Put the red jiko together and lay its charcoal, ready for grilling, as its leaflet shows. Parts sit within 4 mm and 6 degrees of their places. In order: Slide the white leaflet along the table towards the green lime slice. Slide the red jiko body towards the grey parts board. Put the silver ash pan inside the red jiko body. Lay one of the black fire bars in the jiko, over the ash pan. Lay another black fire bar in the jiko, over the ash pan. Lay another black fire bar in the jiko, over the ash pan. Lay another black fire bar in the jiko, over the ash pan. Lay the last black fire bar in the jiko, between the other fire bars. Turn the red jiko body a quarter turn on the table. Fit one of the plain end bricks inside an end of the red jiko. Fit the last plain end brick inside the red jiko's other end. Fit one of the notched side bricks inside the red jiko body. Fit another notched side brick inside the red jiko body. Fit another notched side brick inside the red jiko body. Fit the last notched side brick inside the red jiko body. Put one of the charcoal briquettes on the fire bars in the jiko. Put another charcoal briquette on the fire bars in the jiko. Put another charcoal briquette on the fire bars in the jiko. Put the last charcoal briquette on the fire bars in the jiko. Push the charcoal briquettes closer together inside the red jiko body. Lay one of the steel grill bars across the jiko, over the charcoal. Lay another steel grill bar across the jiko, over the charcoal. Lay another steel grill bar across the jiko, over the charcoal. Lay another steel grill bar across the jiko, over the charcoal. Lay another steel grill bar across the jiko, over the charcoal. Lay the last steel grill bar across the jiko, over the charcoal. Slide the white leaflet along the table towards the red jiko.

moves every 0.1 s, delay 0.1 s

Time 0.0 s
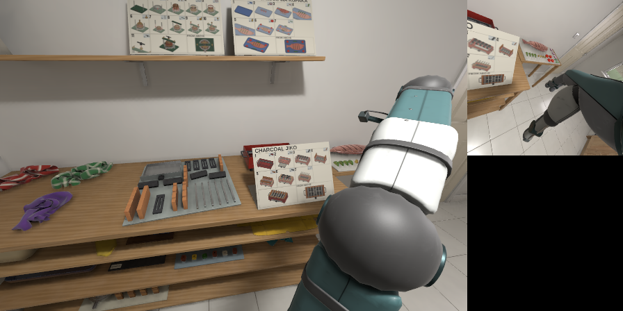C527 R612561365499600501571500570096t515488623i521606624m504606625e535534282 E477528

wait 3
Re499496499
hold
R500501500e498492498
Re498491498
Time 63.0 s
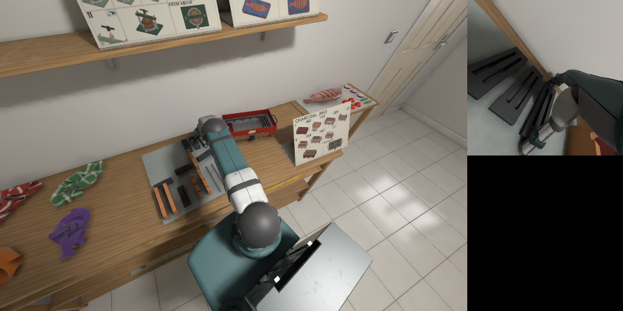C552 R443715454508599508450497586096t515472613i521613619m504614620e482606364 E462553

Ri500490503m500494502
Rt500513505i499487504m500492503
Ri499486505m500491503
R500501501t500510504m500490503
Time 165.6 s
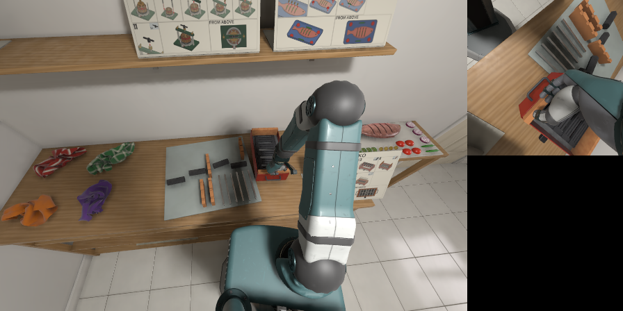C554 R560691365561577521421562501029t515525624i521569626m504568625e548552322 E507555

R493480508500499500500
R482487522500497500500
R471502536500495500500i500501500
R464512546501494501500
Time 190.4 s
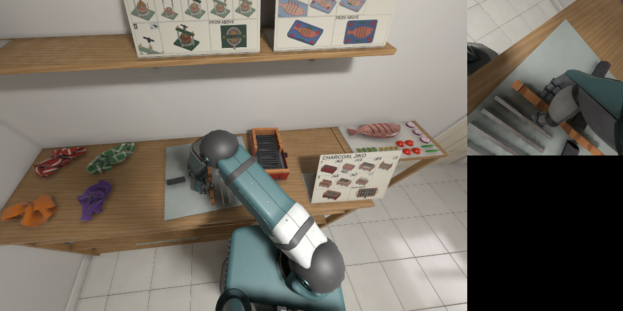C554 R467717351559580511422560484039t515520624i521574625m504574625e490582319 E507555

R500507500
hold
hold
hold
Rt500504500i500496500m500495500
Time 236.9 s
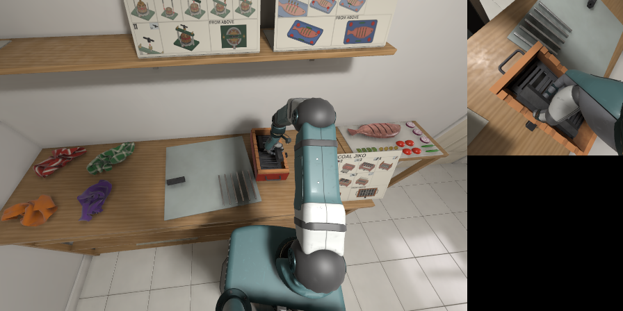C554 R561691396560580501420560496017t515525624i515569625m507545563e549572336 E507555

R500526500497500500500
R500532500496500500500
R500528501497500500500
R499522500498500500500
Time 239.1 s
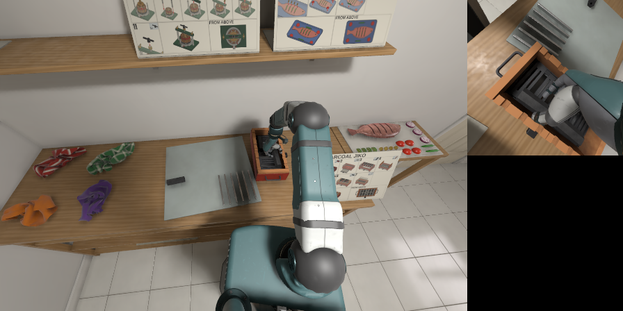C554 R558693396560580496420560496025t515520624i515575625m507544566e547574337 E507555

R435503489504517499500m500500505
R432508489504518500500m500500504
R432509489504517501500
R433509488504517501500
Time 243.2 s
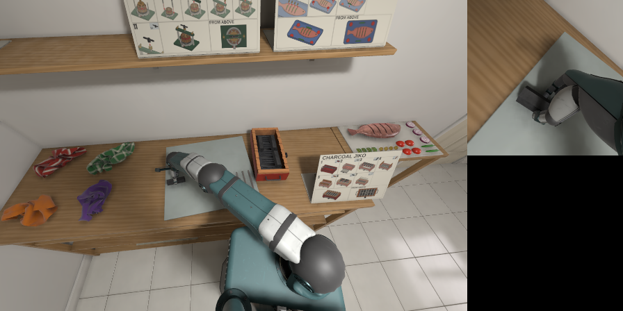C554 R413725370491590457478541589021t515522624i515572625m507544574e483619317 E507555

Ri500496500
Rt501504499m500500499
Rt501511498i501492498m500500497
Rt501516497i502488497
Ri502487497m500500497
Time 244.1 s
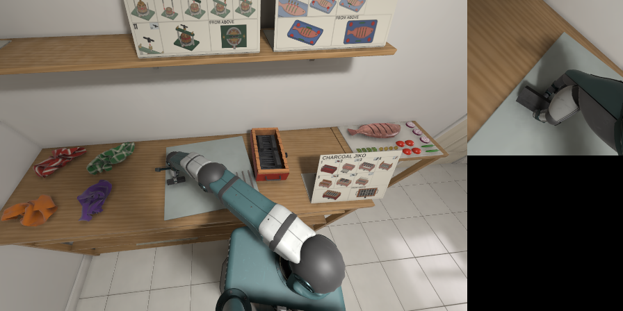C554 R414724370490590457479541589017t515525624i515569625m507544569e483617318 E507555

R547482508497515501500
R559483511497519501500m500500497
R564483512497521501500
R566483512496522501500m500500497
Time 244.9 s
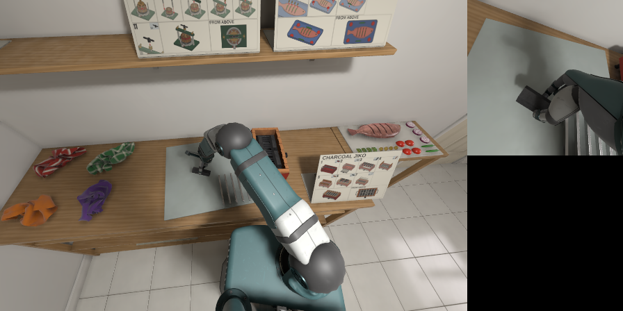C554 R456710378465586462524547585017t515525624i516569625m507544563e501582327 E507555

R566483512497525501500
R566483512497525501500
R566483512497524501500
R566483512497525502500
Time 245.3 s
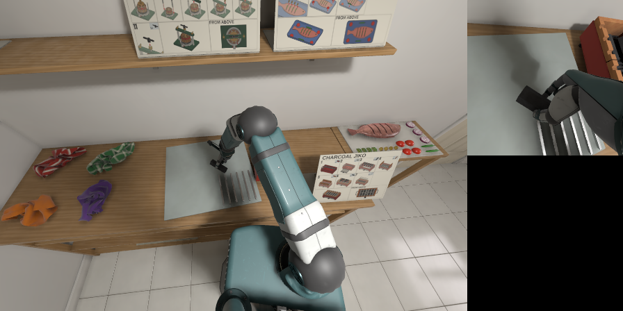C554 R481703383452583473550552570017t515525624i516569625m507545562e515571330 E507555

R566483511497525502500
R566483511497526502500
R566483511497526502500
R566483511498526502500
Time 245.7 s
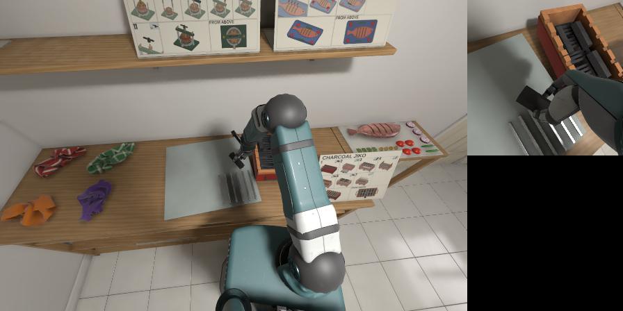C554 R507696388443581489569555546017t515525624i516569625m507545562e529564330 E507555

R566483511498525502500
R564483511498525502500
R559486510498523502500
R543501508499517501500
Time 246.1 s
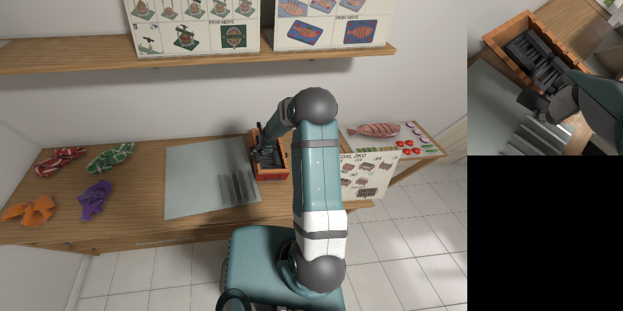C554 R533689393440579508579558517017t515525624i516569625m507545562e543559328 E507555

R524515505499509501500
R510516502
R504507501500501500500
hold
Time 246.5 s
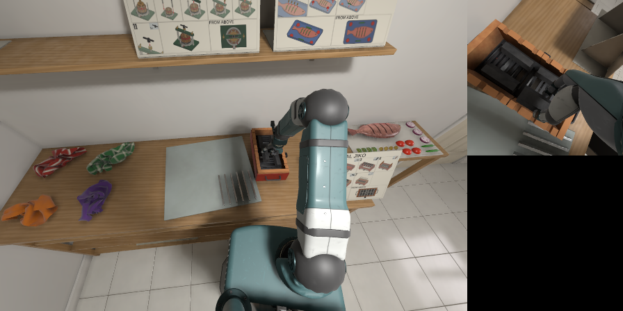C554 R545692395441579517580560503017t515525624i516569625m507545562e549562330 E507555

hold
R500513501499500500500
R499526502
R499532501498501500500
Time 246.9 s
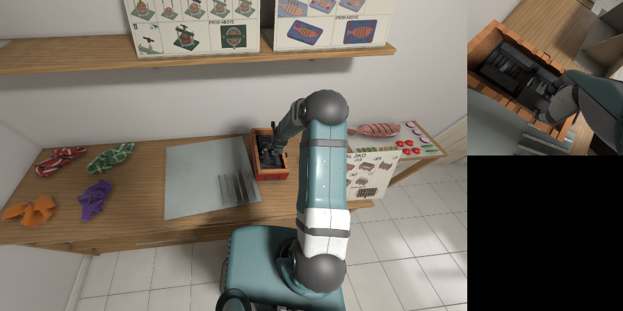C554 R545693395441579517580560503017t515525624i516569625m507545562e549563331 E507555

R500527501t502514497
R500521499499501500500
R500515499
R500508500
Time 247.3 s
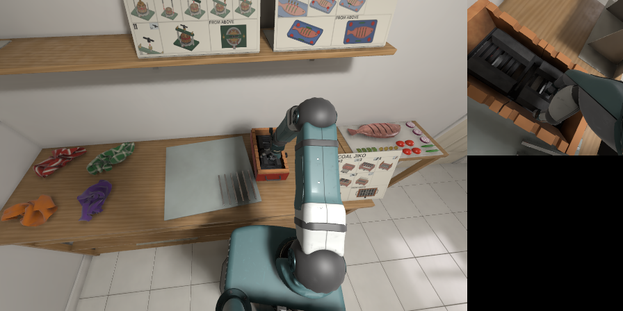C554 R545705395441579516580560501017t515525624i516569625m507545562e550572336 E507555

hold
hold
hold
hold
Rt502511498i501490498
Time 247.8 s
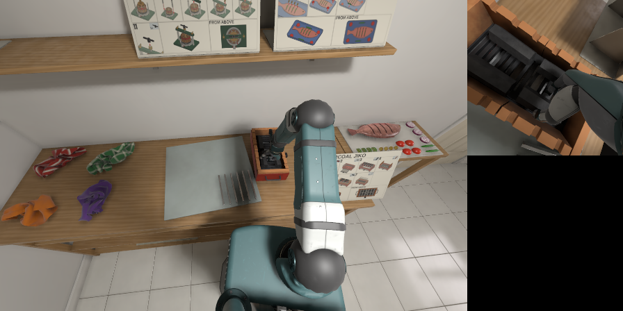C554 R545707395441579516580560501017t515525624i516569625m507545562e550574337 E507555

Rt500504499i500496499
Rt500499500i500501500
Rt499497500i500503500
Rt500495500i501504500
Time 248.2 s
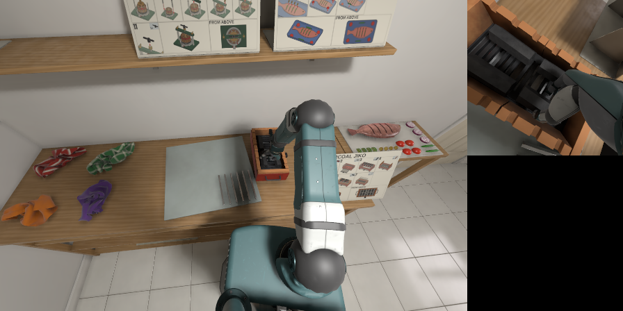C554 R545707395441579516580560501019t515523625i515571625m507545562e550574337 E507555

Ri500503500
Ri500501500
R500499500
R500488500i500501500
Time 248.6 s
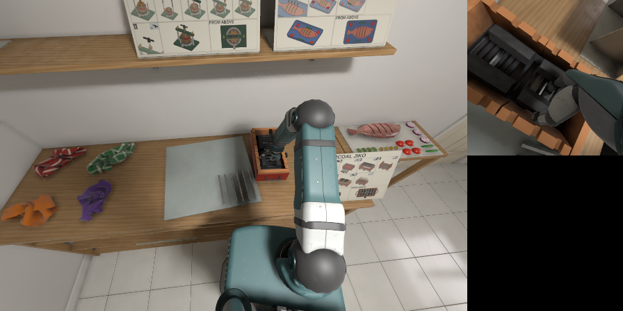C554 R545707395441579516580560501025t515519625i516573625m507545562e550573337 E507555

R500475500t500499500m500499502
R500467500m500499506
R500468499
R500479500i500501500m500500506
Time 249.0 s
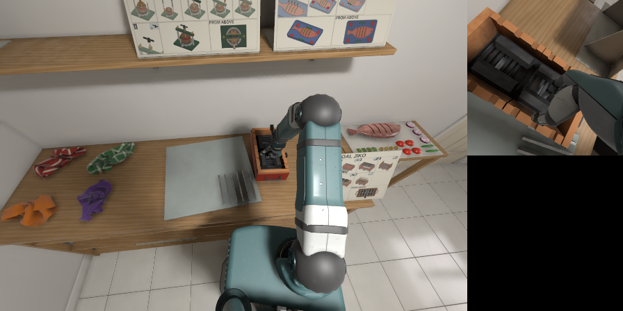C554 R545697395441579516580560501025t515518625i516574625m507544566e549567334 E507555

R500491500m500500506
Ri499501500
Rm499500503
R500500500500499500500t500495500i500505500
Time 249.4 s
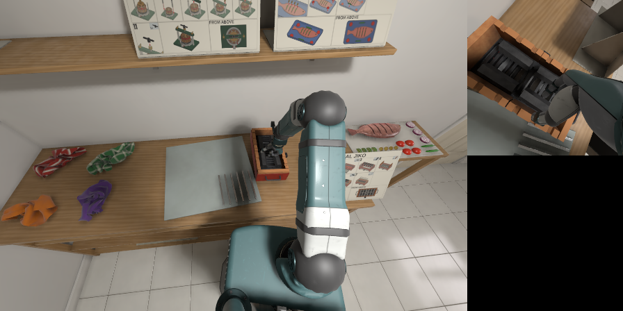C554 R545693395441579516580560501026t515518625i515575625m507544573e549563331 E507555

R499500499500492499500t500488500i500513500m500500501
R498500499500484498500
R496499498501474496500i500507500
R495498496501467495500
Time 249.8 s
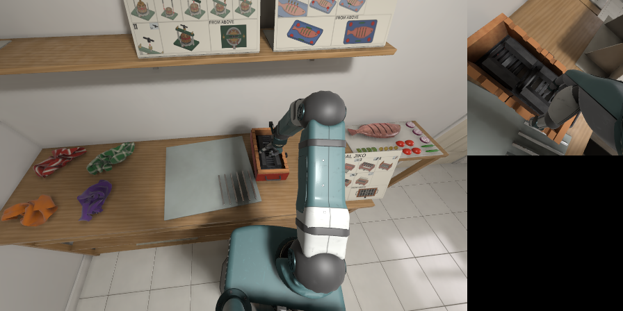C554 R544693395441580507580558513042t515508625i515586625m506544574e549564331 E507555

R494498495501462495500
R493498495501461494500
R493498496501461494500
R492498495501460494500
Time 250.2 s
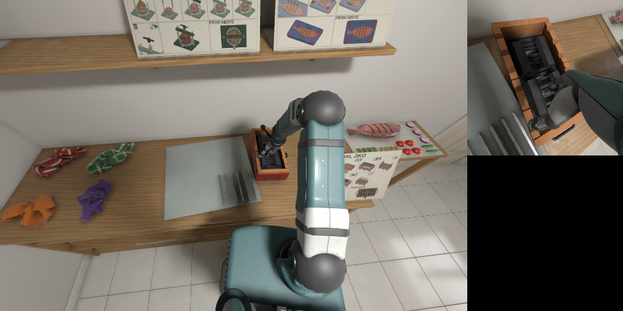C554 R542693392451585478566552554044t515506624i515587625m506544574e548563331 E507555

R492498494500460494500
R492498494500461494500
R492498495501462494500
R492498494501463494500
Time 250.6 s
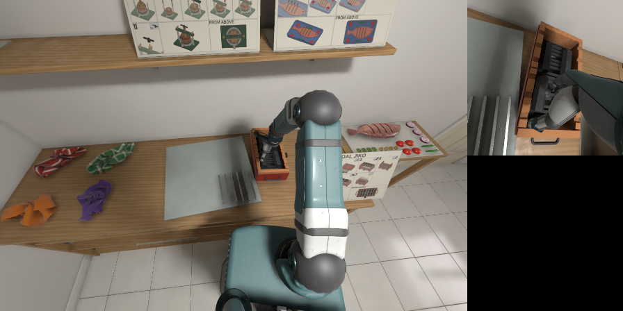C554 R540692389477588458531547582044t515506624i515587625m506544574e546563331 E507555

R493499494501468495500
R494500495500475496500
R496500497500486498500
hold
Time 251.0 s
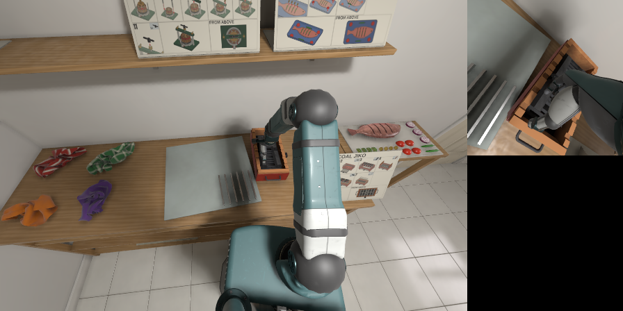C554 R539692386501589455498545589044t515506624i515587625m506544574e544562330 E507555

hold
R500500500500500500500
hold
R500501500
R500508500
R499516500
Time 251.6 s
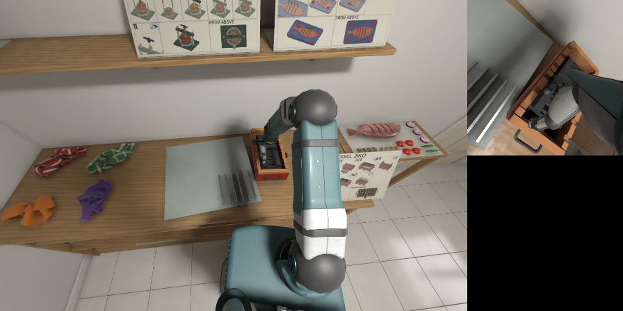C554 R538692386502589455496545589044t515506624i515587625m506544574e543562330 E507555

R499519501
R500517501
R503511500
R506504500
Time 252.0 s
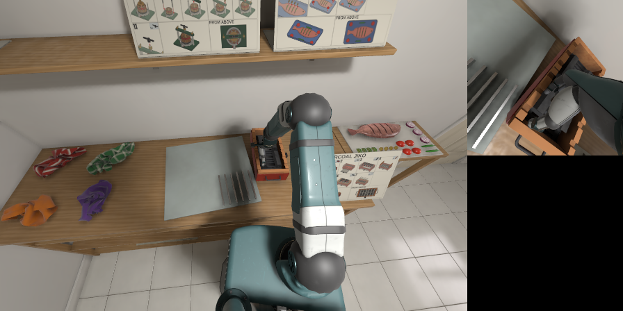C554 R538698387502589455496545589044t515506624i515587625m506544574e543567333 E507555

R507500500
R507499500
R505498500
R502496500500500500500
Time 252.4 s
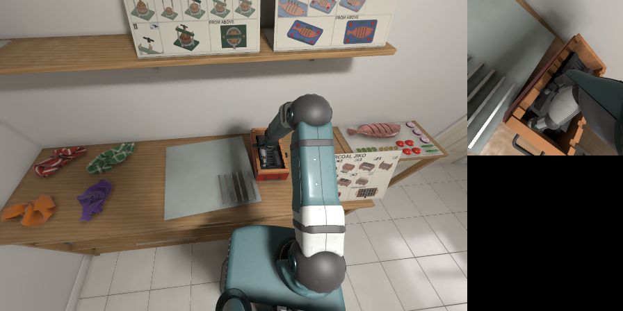C554 R540699387503589455496545589044t515506624i515587625m506544574e544567334 E507555

R502487500
R506479500
R522481501500500499500
R540490502500499498500
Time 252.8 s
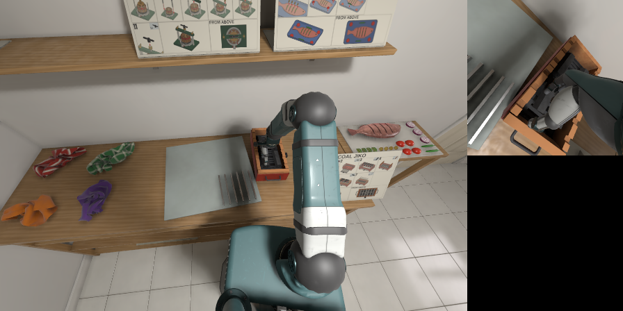C554 R542695387503589455496545589044t515506624i515587625m506544574e545564332 E507555

R552496503
R554499503499499498500
R543506501
R529514500500499499500
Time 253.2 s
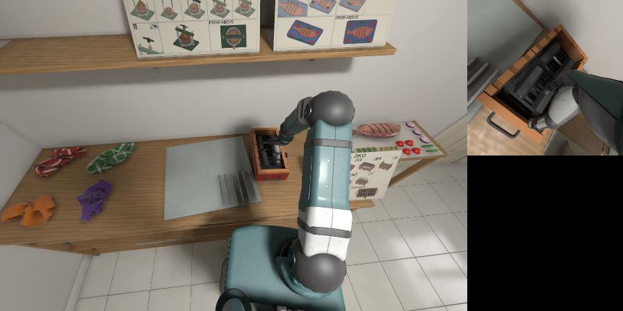C554 R560692388505589455497546589044t515506624i515587625m506544574e554563331 E507555

R515518500
R506518501
R498512500
R494505499
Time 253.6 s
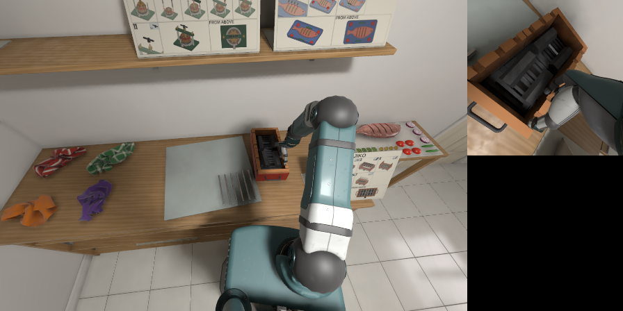C554 R568698388507589454497546589044t515506624i515587625m506544574e559568333 E507555

R493501499
R493500500
R495498500
R498495500
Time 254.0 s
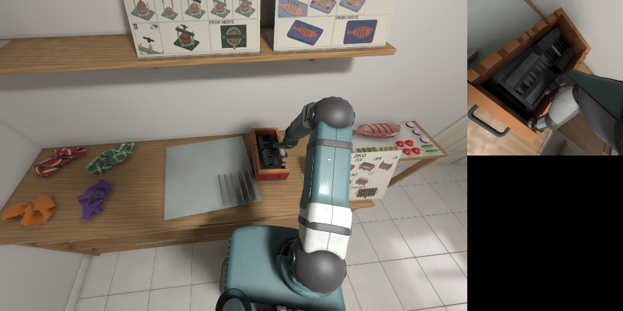C554 R566699388507589455496546589044t515506624i515587625m506544574e558569334 E507555

R501486503
R502478509
R502481527
R502491546
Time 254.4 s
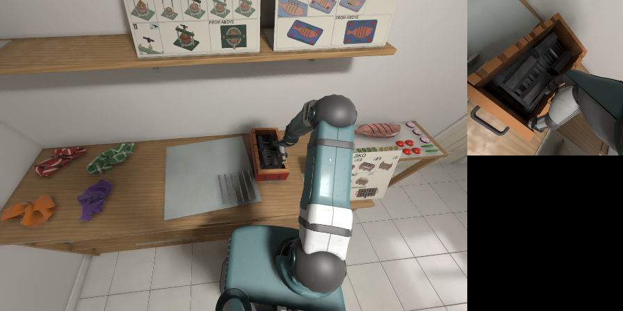C554 R566694389507589455496545589044t515506624i515587625m506544574e557566332 E507555

R502498558
R502499560
R501505548
R501512534501500500500
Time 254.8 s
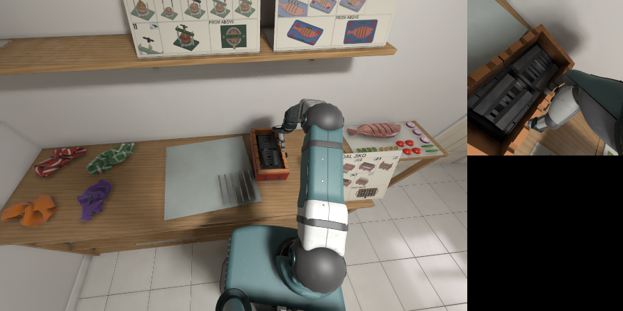C554 R566692410506589454496546589044t515506624i515587625m506544574e557579338 E507555

R501518518
R501519507
R498514501
R495506499
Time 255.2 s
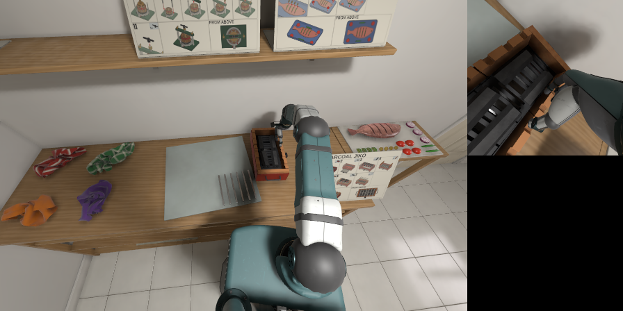C554 R567698419506589454496546589044t515506624i515587625m506544574e557593342 E507555

R492501499
R492500499
R495498500
R499495500
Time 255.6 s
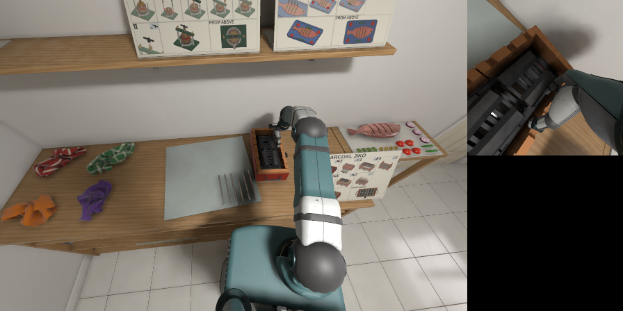C554 R564699419506589455496546589044t515506624i515587625m506544574e556593343 E507555

R499486500
R494479500
R477481498500501501500
R460490497
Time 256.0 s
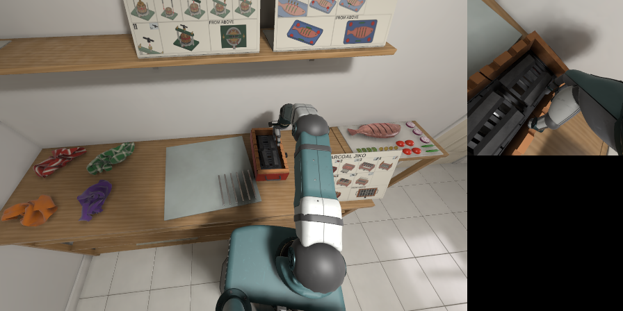C554 R563695420506589455496545589044t515506624i515587625m506544574e555589342 E507555

R449496496500501502500
R447499497
R457506497500501502500
R471514498
